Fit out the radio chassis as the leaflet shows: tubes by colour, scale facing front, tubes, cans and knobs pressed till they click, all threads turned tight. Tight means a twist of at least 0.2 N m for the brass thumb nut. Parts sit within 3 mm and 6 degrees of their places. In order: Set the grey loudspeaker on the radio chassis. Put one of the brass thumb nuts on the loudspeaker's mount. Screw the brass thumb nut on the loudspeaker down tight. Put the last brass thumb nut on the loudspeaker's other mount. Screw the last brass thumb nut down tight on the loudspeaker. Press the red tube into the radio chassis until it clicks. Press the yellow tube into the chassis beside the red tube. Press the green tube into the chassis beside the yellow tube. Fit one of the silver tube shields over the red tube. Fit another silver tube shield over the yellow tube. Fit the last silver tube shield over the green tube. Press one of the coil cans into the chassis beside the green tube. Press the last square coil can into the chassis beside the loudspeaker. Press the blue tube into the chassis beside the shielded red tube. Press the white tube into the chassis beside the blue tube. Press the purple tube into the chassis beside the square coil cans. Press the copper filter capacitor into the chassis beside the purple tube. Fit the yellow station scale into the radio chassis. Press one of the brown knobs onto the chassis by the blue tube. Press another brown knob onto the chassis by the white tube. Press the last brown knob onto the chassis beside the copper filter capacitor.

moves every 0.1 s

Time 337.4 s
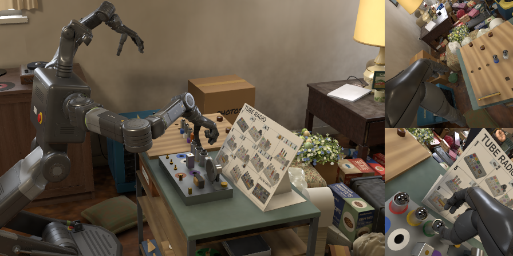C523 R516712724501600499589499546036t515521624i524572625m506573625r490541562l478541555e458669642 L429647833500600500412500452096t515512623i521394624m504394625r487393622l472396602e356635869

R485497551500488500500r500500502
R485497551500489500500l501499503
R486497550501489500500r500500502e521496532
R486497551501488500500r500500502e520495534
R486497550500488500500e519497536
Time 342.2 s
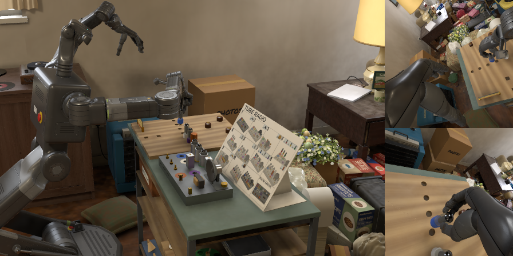C523 R488717820500600500535501594018t515530624i524563625m506563625r491541559l479540554e477671718 L429647834500600500412500452096t515512623i521394624m504394625r487393622l472396602e356635869

R488496465501503499500
R492496451501503500500t502522493i498489497m499489495l500501498e507496454
R496496447500503501500t502525491i498488496m499488494r500501498e505495451
R498496447500503500500t503526490i498487496m499487494l500501499e501497451
R499496446499503500500i498487495m500487494r500501499l500501499e498499449
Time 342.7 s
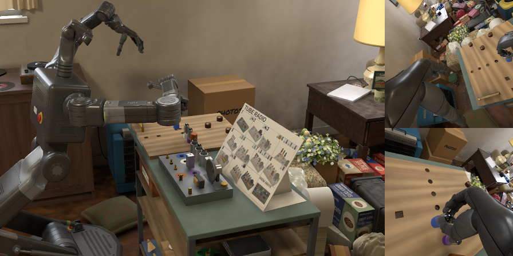C523 R484715797501600501541499591018t515530624i524563625m505563625r490542556l479541551e480669695 L429647833500600500412500452096t515512623i521394624m504394625r487393622l472396602e356635869

R500495447499503501500t502526490e494499450
R502497447499502501500e491500449
R504496447500502500500e487500449
R506497446500503500500e483501450
R508496447500503501500e479500450
